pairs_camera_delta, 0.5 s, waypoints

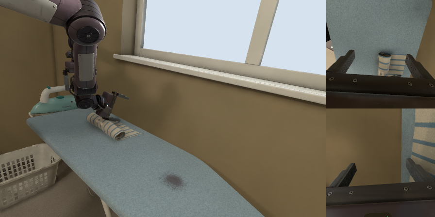R -208 2 911, 56 19 80, -36 93 3, 108. L -412 -107 896, -11 94 33, 66 -18 73, 110. Base. Camera 1289, 12 -94 -33

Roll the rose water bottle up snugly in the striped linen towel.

R: position x=+11 y=-17 z=+3 rotation rx=+0.3 ry=+0.1 rz=-0.4 grip=+2 | L: position x=+1 y=+0 z=+1 rotation rx=+0.0 ry=+0.0 rz=+0.0 | base forward=+0 left=+0 turn_left=+0.0
